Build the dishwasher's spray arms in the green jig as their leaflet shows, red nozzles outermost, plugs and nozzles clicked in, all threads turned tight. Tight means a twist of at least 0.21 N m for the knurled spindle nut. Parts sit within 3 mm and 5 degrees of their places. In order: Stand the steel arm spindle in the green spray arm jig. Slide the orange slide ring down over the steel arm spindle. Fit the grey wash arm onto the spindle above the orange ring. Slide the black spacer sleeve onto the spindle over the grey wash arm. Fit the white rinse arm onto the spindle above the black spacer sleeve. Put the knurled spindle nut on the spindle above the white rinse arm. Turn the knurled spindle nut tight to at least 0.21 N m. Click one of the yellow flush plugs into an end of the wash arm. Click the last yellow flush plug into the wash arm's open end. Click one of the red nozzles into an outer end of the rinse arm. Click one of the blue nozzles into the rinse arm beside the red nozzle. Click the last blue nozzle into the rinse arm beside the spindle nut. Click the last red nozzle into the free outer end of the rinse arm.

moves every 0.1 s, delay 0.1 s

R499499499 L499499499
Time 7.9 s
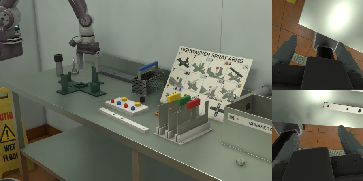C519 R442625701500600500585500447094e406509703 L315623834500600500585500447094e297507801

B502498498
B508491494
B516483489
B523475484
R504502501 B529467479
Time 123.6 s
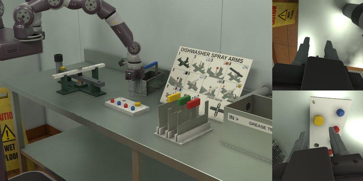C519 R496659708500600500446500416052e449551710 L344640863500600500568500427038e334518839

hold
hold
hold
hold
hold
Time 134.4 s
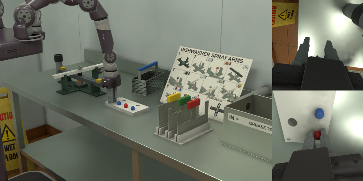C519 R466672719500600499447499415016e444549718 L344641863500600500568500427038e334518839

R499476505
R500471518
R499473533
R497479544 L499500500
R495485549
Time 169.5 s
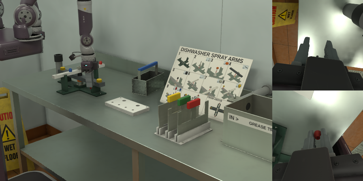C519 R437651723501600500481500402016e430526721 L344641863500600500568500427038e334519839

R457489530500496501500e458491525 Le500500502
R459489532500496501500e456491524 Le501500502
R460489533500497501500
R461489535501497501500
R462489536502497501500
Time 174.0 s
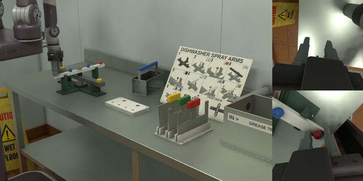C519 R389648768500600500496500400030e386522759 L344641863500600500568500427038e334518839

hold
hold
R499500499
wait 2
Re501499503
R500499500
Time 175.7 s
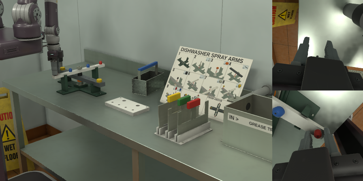C519 R389647768500600500496500400045e388521766 L344641863500600500568500427055e334519839

R500464499500500500534 L500499498501500500524
R500457499
R499457499 L500498498500500500500
R499461499
R500470499 L500499500
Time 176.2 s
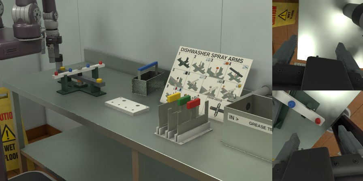C519 R389627768500600501496501400094e385504753 L344641863500600500568500427094e334519838

R500480499
R500490499
hold
R500499499
hold
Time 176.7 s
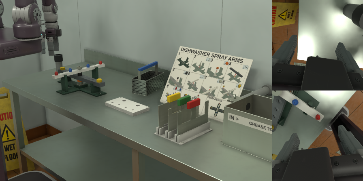C519 R389619768500600500496500400094e382497745 L344641863500600500568500427094e334519839

hold
hold
hold
hold
hold
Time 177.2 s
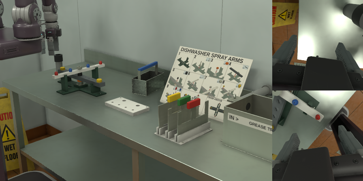C519 R389619768500600500496500400094e382497745 L344641863500600500568500427094e334519839

hold
hold
hold
hold
hold
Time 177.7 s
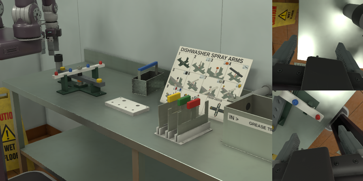C519 R389619768500600500496500400094e382497745 L344641863500600500568500427094e334519839

done
